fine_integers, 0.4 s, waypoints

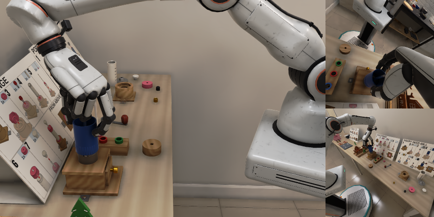R 578 311 187, 14 1 -99, -99 -7 -14, 58, tips 21 27 177, 34 106 178, 9 106 178, -15 61 79, -31 60 72. Base. Camera 105 914 606, 35 -82 -45, -91 -40 2
57769,31057,18719,-22154,20709,-1411,5844,2127,2664,17692,3391,10641,17776,900,10636,17802,-1459,6111,7925,-3116,5964,7227,0,0,0

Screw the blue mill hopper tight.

57690,31053,18349,-28087,10847,-807,7167,2115,1979,17691,3391,11237,17774,899,11234,17797,-1421,5792,8687,-2926,5504,7994,31,38,-2
